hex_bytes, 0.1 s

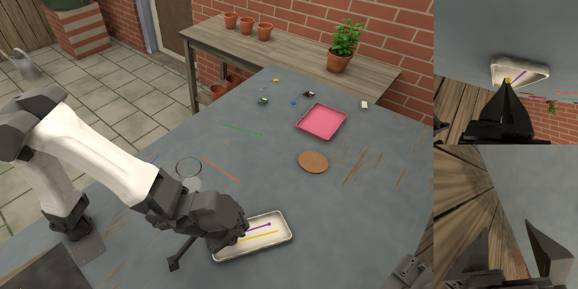R 263 511 61, -2 100 0, -62 -1 79, 75. L 18 606 261, 66 73 18, -28 1 96, 2. Camera 1452, -2 72 69, 100 3 0

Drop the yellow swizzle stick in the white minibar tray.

800800800800800800000800800800800800800CC3
